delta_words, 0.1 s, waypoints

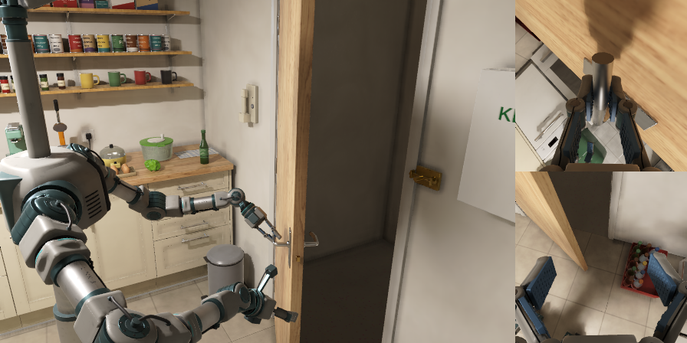R 65 721 896, 57 59 58, 72 -1 -69, 96. L 69 726 1307, 69 60 -41, 69 -72 12, 14. Base. Camera 1735, 0 33 94, 100 0 0

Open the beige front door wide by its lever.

R near 1 tipaway 0 L right 4 down 2 near 5 tipaway 1 close 14 B496501501
